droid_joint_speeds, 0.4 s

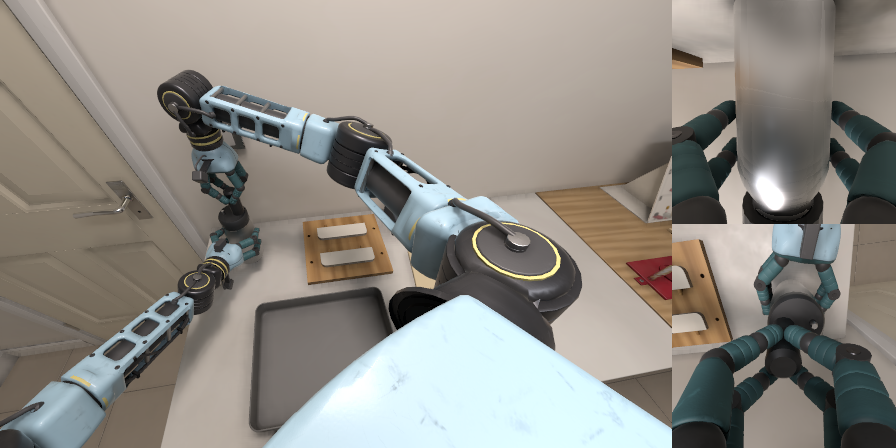R joints 81 28 -67 66 -106 104 168, 587 -203 248, 0 0 -100, 70 72 0, 0, tips 19 -8 131, 19 8 130, -19 8 131, -19 -9 131. L joints 62 0 -99 55 -32 -10 16, 593 -187 96, 58 -74 -35, 78 62 0, 71, tips 19 43 131, 19 -44 131, -19 -43 131, -19 43 131. Torso joints 806. Base. Head -47 49. Camera 107 -58 643, 45 -48 -76, -73 -68 0

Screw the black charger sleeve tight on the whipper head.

[0.01, 0.00, 0.00, 0.00, 0.01, 0.00, -0.10, 0.82, 0.001, -0.037, 0.004, 0.000, 0.040, 0.007, 0.000, 0.045, 0.007, 0.000, -0.041, 0.006, 0.00, 0.00, -0.01, 0.01, 0.01, -0.01, 0.00, 0.50, 0.000, 0.000, 0.000, 0.000, 0.000, 0.000, 0.000, 0.000, 0.000, 0.000, 0.000, 0.000, 0.000, 0.000, 0.000, 0.000, 0.00, 0.00]
